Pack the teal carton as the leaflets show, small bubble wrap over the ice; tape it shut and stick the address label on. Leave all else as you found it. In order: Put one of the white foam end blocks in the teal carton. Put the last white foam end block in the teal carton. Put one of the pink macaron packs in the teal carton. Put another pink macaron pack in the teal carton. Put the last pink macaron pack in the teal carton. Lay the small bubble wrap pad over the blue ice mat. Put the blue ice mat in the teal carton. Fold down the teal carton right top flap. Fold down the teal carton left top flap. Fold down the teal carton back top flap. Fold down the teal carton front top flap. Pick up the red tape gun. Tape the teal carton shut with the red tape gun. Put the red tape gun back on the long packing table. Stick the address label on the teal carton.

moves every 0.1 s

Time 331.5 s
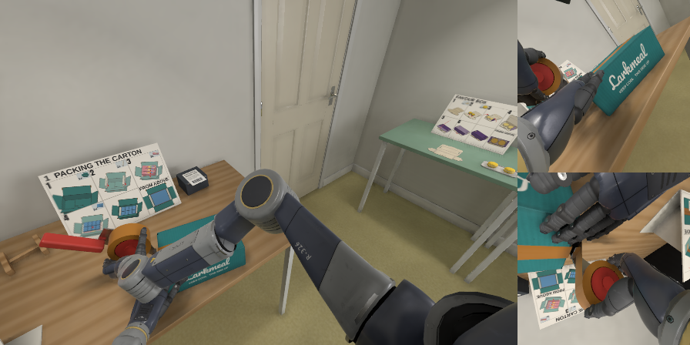C536 R409636345462508592443576470096t521492624i520608622m503608626r487603623l472601604e504566317 L433673325501587549496549413029t555396574i527356596m505347602r483355598l460377585e483629225 E480536

R502515501e498514498 Lr500515514
R502514502t490533500i500475505e500519499
R502514502e499515498 Lr500515513
R503512503t490533500r504492501e499510498 Li498517515
Lr500514512
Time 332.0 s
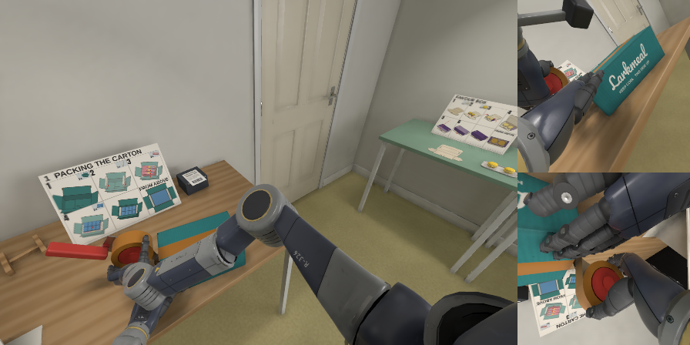C536 R409643345461508592442576469096t518493623i520608622m504608626r487604623l472601604e505574316 L433673325501587549496549413029t555396574i527356597m505347602r482355598l460377585e483629225 E480536

Lm501515514
R503500503
Rt490533500i500475505
R504500503501501499500
R507499505500501502500 Li499517516
R510498507499500506500 Lr501513512
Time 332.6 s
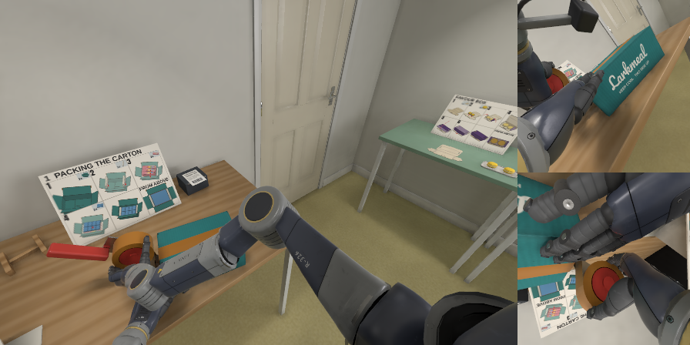C536 R410644345461508592440573468096t516492623i521608622m504608626r488604623l472601604e507575317 L433673325502587549496549413029t555396574i527356596m504347602r482355597l460377585e483629225 E480536

R513497508498500509500 Li499518516
R515497509497500510500 Li499517515
R515497509497499510500
R513497508498499510500 Li499517515
R511498507499500507500 Li499518515
